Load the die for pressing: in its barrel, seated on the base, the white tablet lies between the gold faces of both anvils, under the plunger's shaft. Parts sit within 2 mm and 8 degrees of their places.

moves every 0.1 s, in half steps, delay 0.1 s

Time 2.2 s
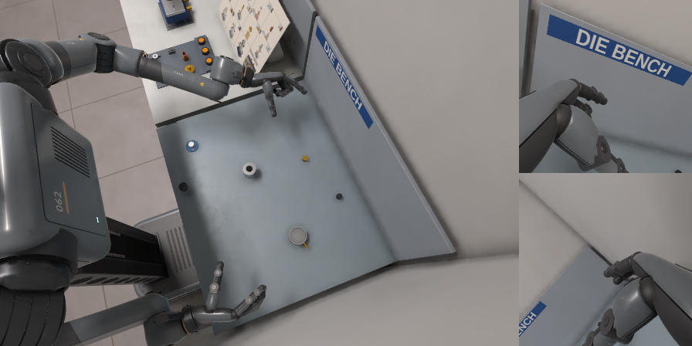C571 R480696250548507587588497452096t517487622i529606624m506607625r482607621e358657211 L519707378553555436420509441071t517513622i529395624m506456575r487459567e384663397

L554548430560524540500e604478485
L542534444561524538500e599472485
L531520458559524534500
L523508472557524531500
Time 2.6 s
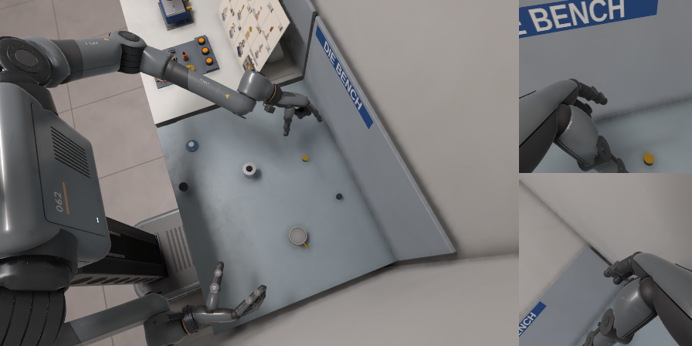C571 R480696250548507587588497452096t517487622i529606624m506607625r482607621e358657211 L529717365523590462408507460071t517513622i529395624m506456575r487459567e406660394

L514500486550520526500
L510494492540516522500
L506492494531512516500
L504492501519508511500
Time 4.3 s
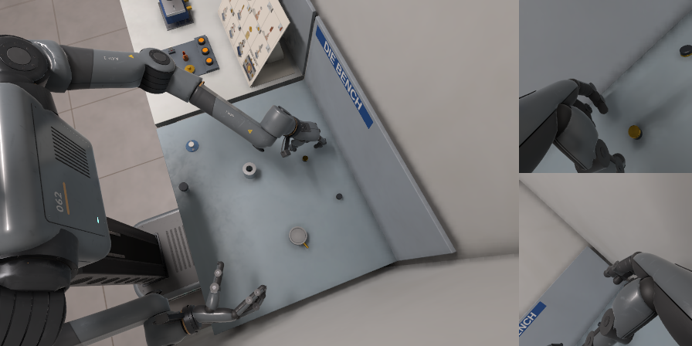C571 R480696250548507587588497452096t517487622i529606624m506607625r482607621e358657211 L533737354500600500402500479036t517491618i527422611m506456575r487459567e427659376

L500516493t500490495i500504500
L501506498t501500500i500502499m500500499
Lt500494498i499509497m500500497r500500498
Lt500497500i500501500m500500499r500501500
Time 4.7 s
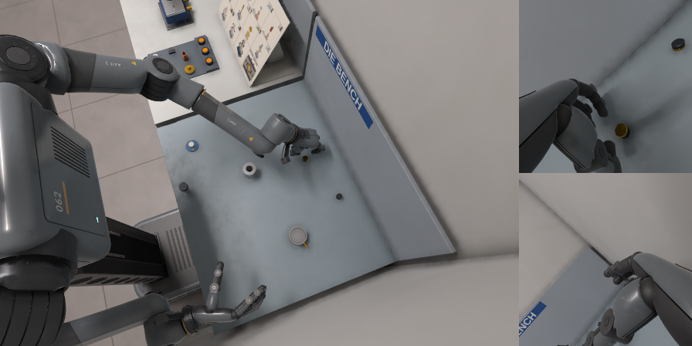C571 R480696250548507587588497452096t517487622i529606624m506607625r482607621e358657210 L534742352500600500402500479022t517480608i526429609m506456575r487459567e429660372

Lt500498499i500501500
Lt500499501i500496502m500500502r500500501
L498502499m500500501
L502512489t500499500
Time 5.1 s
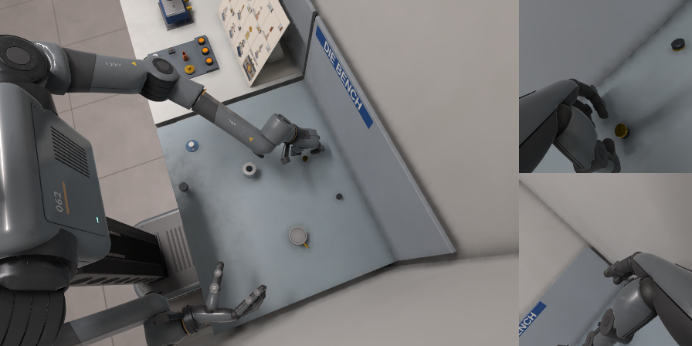C571 R480696250548507587588497452096t517487622i529606624m506607625r482607621e358657210 L534742352500600500402500479018t518478608i526432608m506456574r487460567e429660372

L507522483
L504522486
L502518494
L500510500
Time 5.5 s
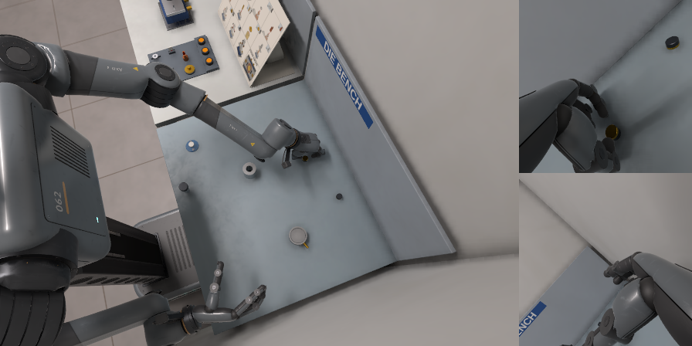C571 R480696250548507587588497452096t517487622i529606624m506607625r482607621e358657210 L534745349500600500402500479017t518477608i526430609m506456575r487460567e430661367

hold
L500500500
Lt500497500i500503500
Lt500495500i500505500
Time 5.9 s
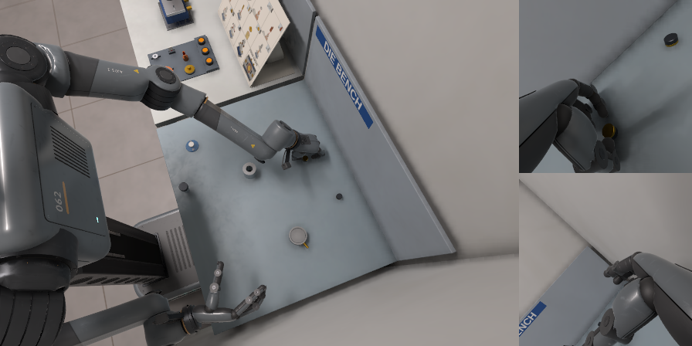C571 R480696250548507587588497452096t517487622i529606624m506607625r482607621e358657210 L534747349500600500402500479017t518477608i526430609m506456575r487460567e430662366

Li500505500
Li500505500
Li500505500
Lt500499500i500505500
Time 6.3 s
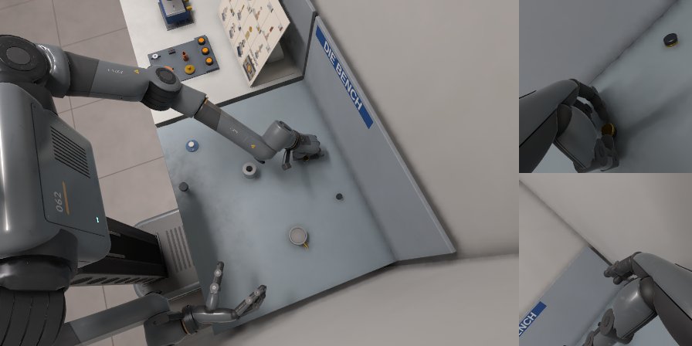C571 R480696250548507587588497452096t517487622i529606624m506607625r482607621e358657210 L534747349500600500402500479010t518472608i526436609m506456575r487460567e430662366

Lt500498500i500505500
Lt499497500i499505500
Lt500500499i500502499
Lt501497498i500503497m500500498r500500498
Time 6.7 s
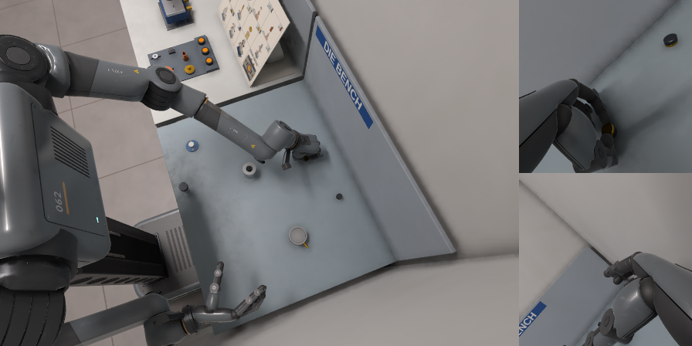C571 R480696250548507587588497452096t517487622i529606624m506607625r482607621e358657210 L534747349500600500402500479006t517471608i525441610m506456575r487460567e430662366

Lm500500497r500500497
Lt501495499i500504498m500500497r500500497
Lt500495499i499505498m500500497r500500497
Lt500495498i499506497m500500497r500500497
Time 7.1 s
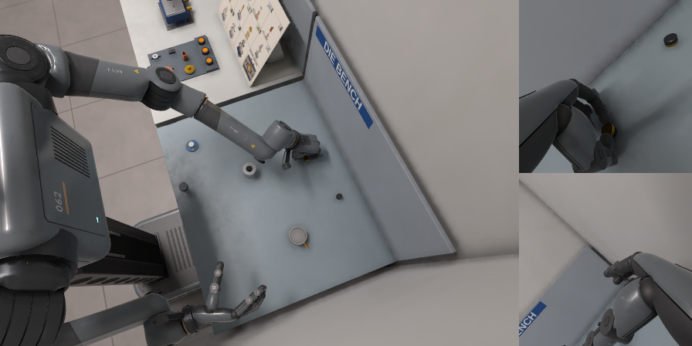C571 R480696250548507587588497452096t517487622i529606624m506607625r482607621e358657210 L534747349500600500402500479006t518471607i525441609m506456572r487460564e430662366

Lt501494498i500507497m500500497r500500497
L500498500
L501484496500502500500t501493497i499508496m500500497r500500497
L499468487500504500500
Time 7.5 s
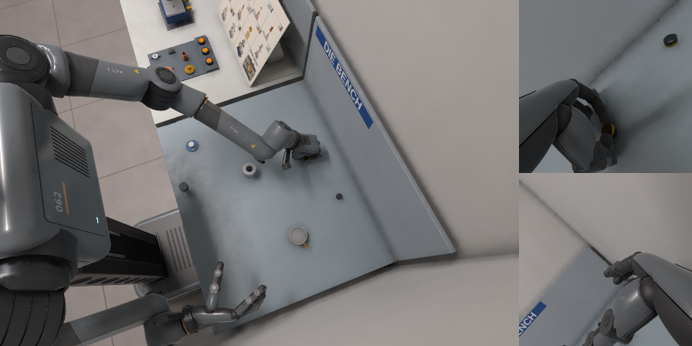C571 R480696250548507587588497452096t517487622i529606624m506607625r482607621e358657210 L534747349500600500402500479006t517471608i525441609m506456569r487460561e430662366

L494462458500510500500
L491466424500518500500m500500497r500499498
L488474406500524500500
L490482400500526500500e513494487
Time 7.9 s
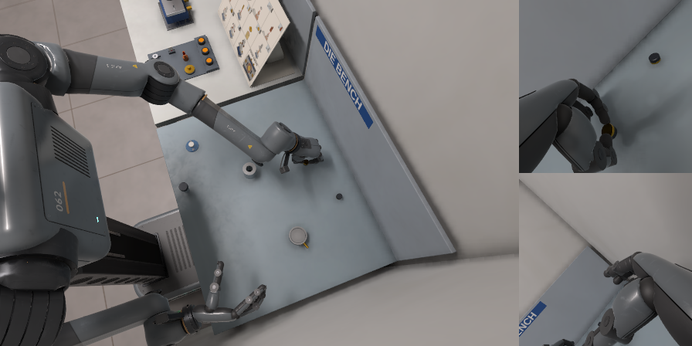C571 R480696250548507587588497452096t517487622i529606624m506607625r482607621e358657210 L533740340500600500401500487006t517471608i525441609m506456566r487459558e429661370

L490488400500528500500m500499499r500499499
L489490401499530502500
L487494400499530502500
L489496401500530500500
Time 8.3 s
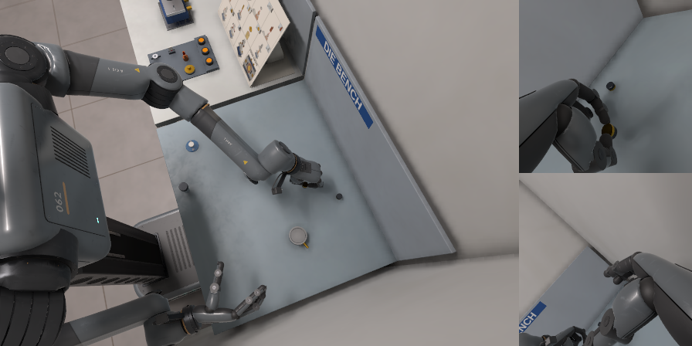C571 R480696250548507587588497452096t517487622i529606624m506607625r482607621e358657210 L530737319500600500400500508006t517471608i525441609m506455563r487458557e432660366

L489500401500530500500
L489504401500528500500e521492451
L489508411498522499500e518492452
L491512424498518499500e513498448
